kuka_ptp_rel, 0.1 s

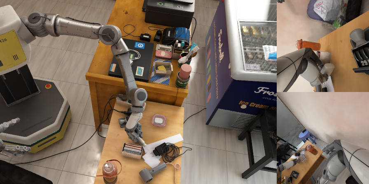R joints 70 55 -38 94 -94 70 -92, 651 -62 358, -9 81 -58, 91 -17 -38, 104, tips 9 -10 133, 25 112 135, 7 113 135, -11 113 131. L joints 81 64 -122 72 34 22 13, 799 404 51, 60 13 -79, -22 98 0, 7, tips 16 -34 134, 17 -66 135, 7 -48 71, -11 -45 62. Torso joints 447. Camera 1209 10 1212, -45 39 -80, 58 81 7

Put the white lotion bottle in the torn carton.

L: PTP_REL {A1 2.87, A2 1.74, A3 -1.62, A4 1.82, A5 -1.20, A6 0.03, A7 2.22}
L: GRIP(0.0)
